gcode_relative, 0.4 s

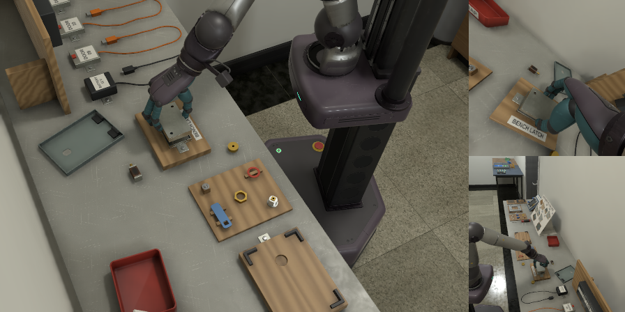R 489 177 60, 0 1 -100, 94 33 0, 51, tips 16 12 124, 23 78 125, 6 77 125, -10 43 56, -22 42 51. Base. Camera 526 983 1013, -14 -58 -80, -99 16 6

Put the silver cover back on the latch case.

G91 G1 X0.1 Y0.2 Z-10.2 A0.0 B0.0 C0.0 S35.8
